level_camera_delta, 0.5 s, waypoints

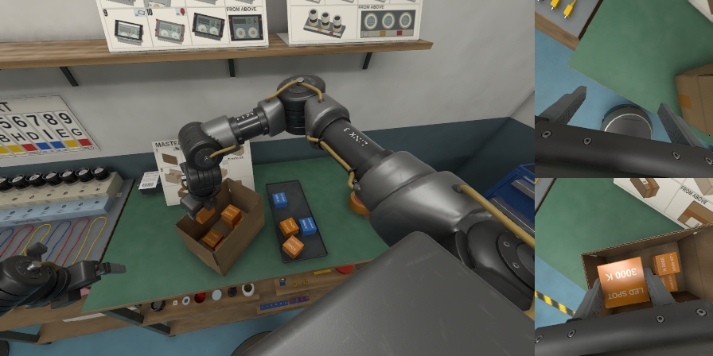R -213 514 370, -29 94 20, 55 0 84, 57. L -447 553 167, -6 94 32, 88 -10 46, 110. Base. Head -29 45. Camera 755, 0 71 70, 100 0 0

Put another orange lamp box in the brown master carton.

R499608500499499499491 L500500500500500500500 B500500500
